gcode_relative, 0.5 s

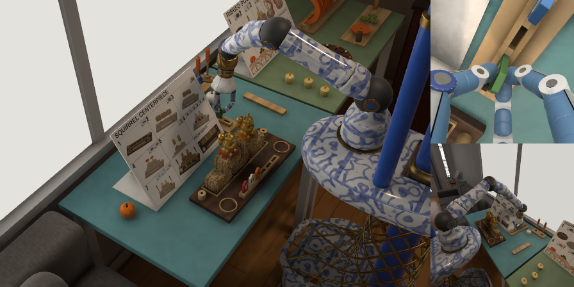R 595 7 62, 1 21 -98, -1 -98 -21, 3, tips 0 -13 146, 5 5 145, -7 5 144. Base. Camera -211 1245 1320, 40 -60 -70, -83 -55 -1

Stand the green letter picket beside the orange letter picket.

G91 G1 X0.1 Y0.3 Z25.2 A0.0 B0.0 C0.0 S0.0
